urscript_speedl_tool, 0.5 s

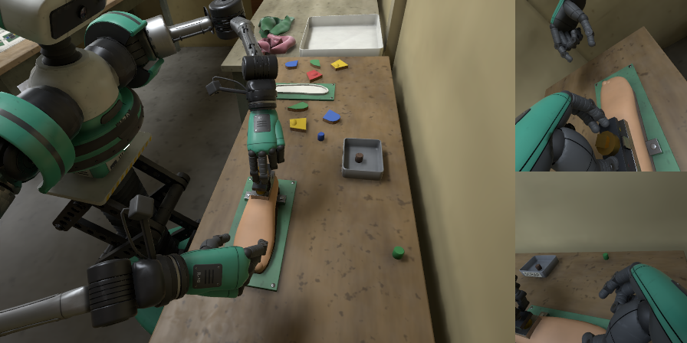R -76 451 287, 18 64 75, 97 0 -23, 33, tips 15 14 124, 15 79 126, 6 44 74, -10 40 66, -21 40 59. L -45 480 490, -1 100 -1, 2 1 100, 40, tips 15 -19 125, 24 -74 126, 6 -74 125, -10 -41 65, -22 -39 60. Base. Camera 595, -8 70 71, 99 11 0

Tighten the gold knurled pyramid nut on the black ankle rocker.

speedl(in_tool([0.000, 0.000, 0.000, 0.00, 0.00, 0.00]), a=5) # right
rq_move(168) # right
set_thumb([0.000, 0.000, 0.000]) # right
set_index([0.000, 0.000, 0.000]) # right
set_middle([0.000, 0.000, 0.000]) # right
set_ring([0.000, 0.000, 0.000]) # right
set_little([0.000, 0.000, 0.000]) # right
speedl(in_tool([0.000, 0.002, -0.074, 0.03, 0.11, -0.34]), a=5) # left
rq_move(96) # left
set_thumb([-0.001, 0.019, 0.000]) # left
set_index([-0.002, -0.021, 0.000]) # left
set_middle([0.000, -0.021, 0.000]) # left
set_ring([0.000, 0.000, 0.002]) # left
set_little([0.000, 0.000, 0.000]) # left
set_base([0.000, 0.000, 0.000])
